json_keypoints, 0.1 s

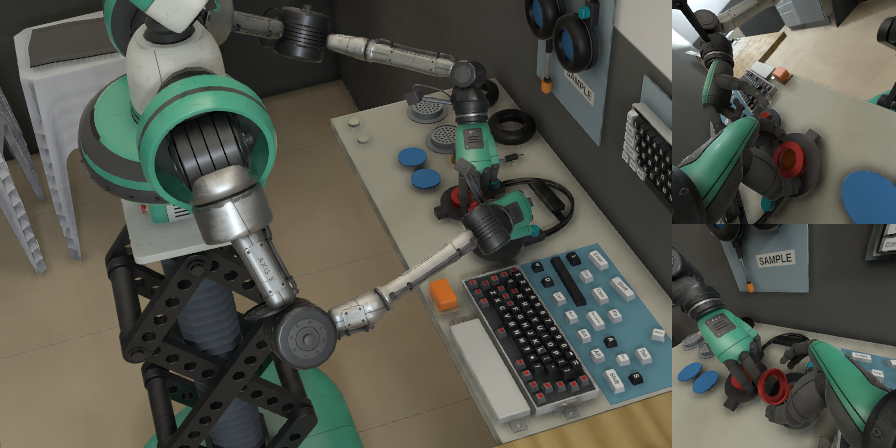R 485 -142 67, -12 69 -71, 99 17 1, 66, tips 15 6 124, 24 87 125, 6 88 125, -10 41 66, -21 39 59. L 484 -42 30, 0 0 -100, 27 96 0, 50, tips 15 -13 124, 24 -78 125, 6 -78 125, -10 -43 56, -22 -42 51. Base. Camera -58 -1369 1249, 16 73 -66, 95 -29 -9
{"right": {"points": [499.0, -224.9, 152.7, 442.8, -148.9, 67.1, 527.5, -134.3, 67.7], "thumb": [15.1, 6.4, 124.2], "index": [23.7, 87.2, 125.4], "middle": [6.0, 87.5, 125.2], "ring": [-9.6, 40.6, 66.1], "little": [-21.3, 39.2, 59.3]}, "left": {"points": [483.4, -41.9, 150.3, 493.5, -7.7, 30.4, 474.4, -75.5, 30.2], "thumb": [15.1, -12.5, 124.5], "index": [24.2, -78.2, 124.9], "middle": [6.1, -77.7, 124.9], "ring": [-9.8, -42.9, 55.5], "little": [-21.8, -42.0, 50.9]}, "base": [0.0, 0.0, 0.000]}

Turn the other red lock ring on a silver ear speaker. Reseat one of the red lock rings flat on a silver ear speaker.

{"right": {"points": [496.1, -230.4, 141.2, 441.6, -145.9, 62.7, 527.0, -134.3, 63.3], "thumb": [15.1, 6.2, 124.2], "index": [23.7, 87.8, 125.3], "middle": [6.0, 87.7, 125.3], "ring": [-9.7, 40.6, 66.2], "little": [-21.1, 39.2, 59.3]}, "left": {"points": [483.4, -42.3, 149.9, 491.5, -14.8, 30.1, 476.4, -68.7, 29.8], "thumb": [17.5, -37.1, 120.4], "index": [22.8, -67.7, 123.4], "middle": [6.1, -69.3, 122.9], "ring": [-9.9, -43.1, 55.2], "little": [-21.4, -42.0, 50.9]}, "base": [0.2, -0.1, 0.000]}
